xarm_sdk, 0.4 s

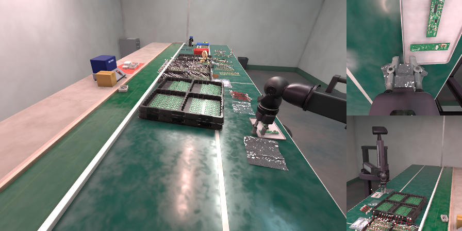R 502 481 20, 7 0 -100, 3 -100 0, 22. Camera -89 738 420, 84 13 -52, 17 -99 2
arm.set_servo_cartesian([502.4, 481.4, 19.9, 180.0, -4.2, 2.0])
arm.set_gripper_position(265)

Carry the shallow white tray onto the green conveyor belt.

arm.set_servo_cartesian([502.2, 481.4, 16.2, 180.0, -4.2, 2.0])
